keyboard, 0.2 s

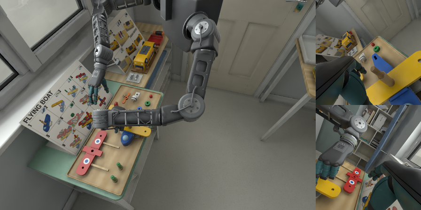R -318 700 576, -3 94 -33, -33 -32 -89, 96, tips 15 -12 123, 23 106 124, 6 106 125, -10 41 66. L -215 782 471, -11 99 4, -30 0 -95, 71, tips 15 12 123, 15 -105 124, 6 -43 74, -10 -40 66. Base. Camera 867, -2 81 59, 100 3 0

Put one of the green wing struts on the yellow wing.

L> d1 r15 s19 k1 q4 j3 x19 thumb 0 -6 1 index 0 9 1
